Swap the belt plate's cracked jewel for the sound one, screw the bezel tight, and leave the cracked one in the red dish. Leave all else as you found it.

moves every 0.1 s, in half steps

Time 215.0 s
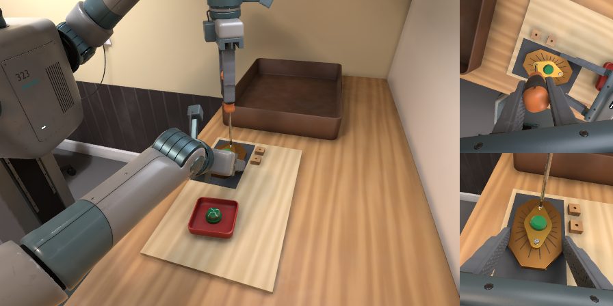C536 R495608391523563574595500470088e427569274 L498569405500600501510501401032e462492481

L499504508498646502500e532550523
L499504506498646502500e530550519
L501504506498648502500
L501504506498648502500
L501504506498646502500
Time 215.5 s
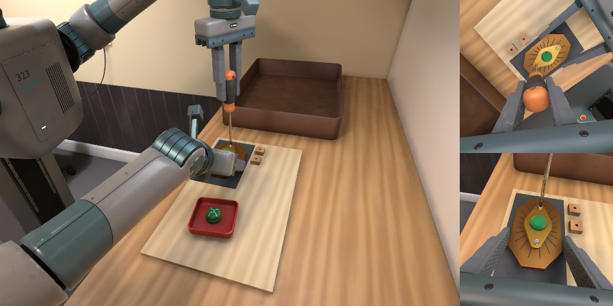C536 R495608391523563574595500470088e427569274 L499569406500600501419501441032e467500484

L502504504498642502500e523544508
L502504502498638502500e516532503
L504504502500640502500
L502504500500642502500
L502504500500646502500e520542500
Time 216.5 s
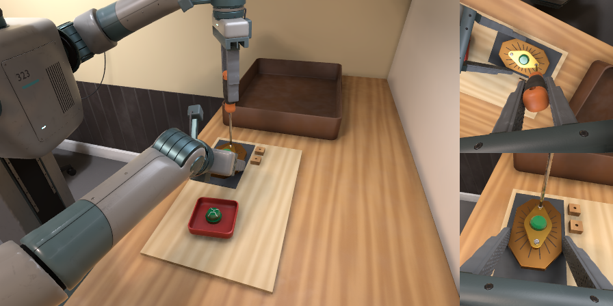C536 R495608391523563574595500470088e427569274 L500569405500600501485499599032e474514485

L498504500500610502500
L498504500500564500500
hold
hold
hold
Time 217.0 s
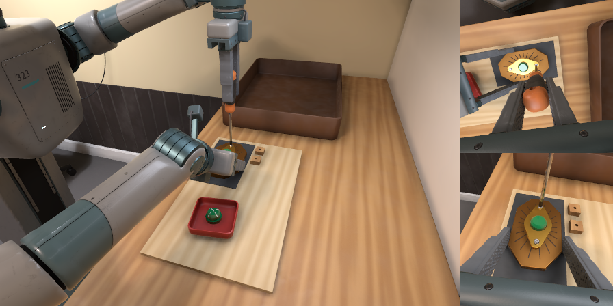C536 R495608391523563574595500470088e427569274 L500569404500600501532499595032e475517484

hold
L500496504
L500488504498494500500
L500486504498456500500
L497488506500410500500
L495494506500376500500
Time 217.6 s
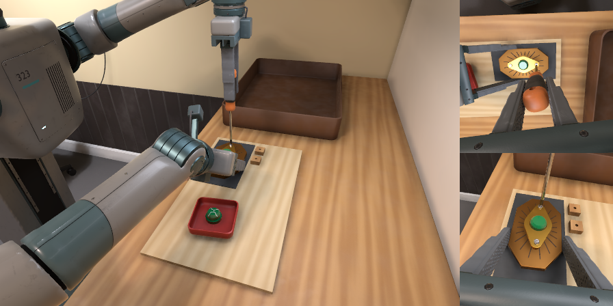C536 R495608391523563574596500470088e427569274 L500568405500600500511500599032e474515484

L495496508500362500500e488470503
L495498508498358500500e486466505
L495498508498356500500
L495498506498354500500
L496496504500354500500
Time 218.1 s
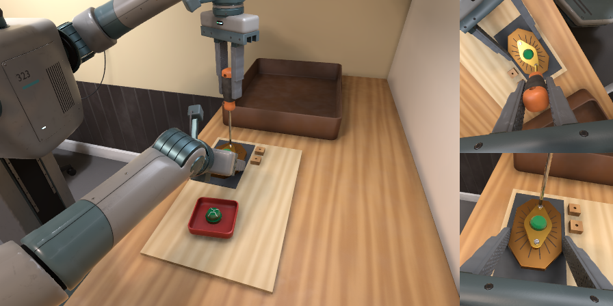C536 R495608391523563574596500470088e427569274 L500568406500600500422500562032e471509486

L494496503500354500500e482464494
L494496501500356500500
L492498501500356500500
L494498501500356500500
L494498499500356500500e477458488
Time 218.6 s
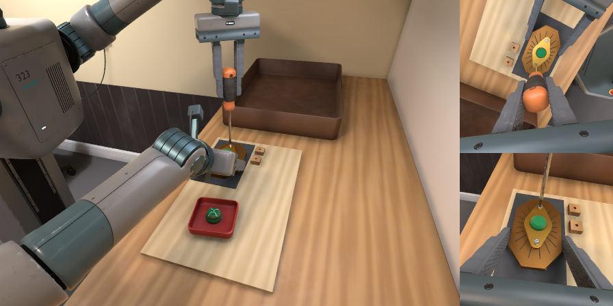C536 R495608391523563574596500470088e427569274 L499568406500600500407500463032e467501485

L494498499500356498500
L496496498500356498500
L496498498500354498500
L498498498500354500500e472458473
L498498498500356500500
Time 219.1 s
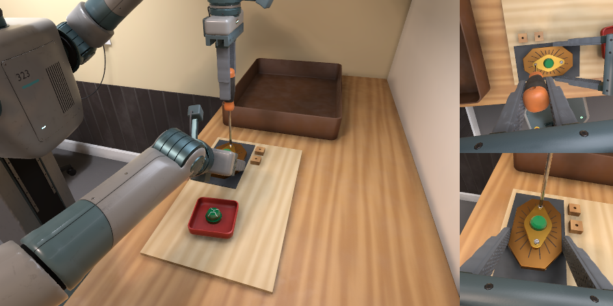C536 R495608391523563574596500470088e427569274 L498568405500600500485500401032e461491481

L498496498500356500500
L500496498500356498500
L502496498500356498500
L502496498500356500500e464462457
L502498500500356500500
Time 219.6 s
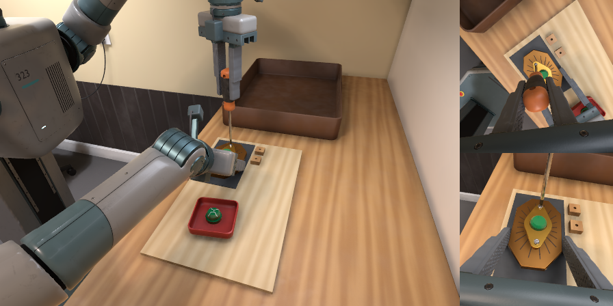C536 R495608391523563574596500470088e427569274 L499568404500600500578500437032e454482475

L502500502500362500500
L502506502500400498500
L502512502500454498500
L498512504500526500500e530530519
L496508504500586500500e549548539
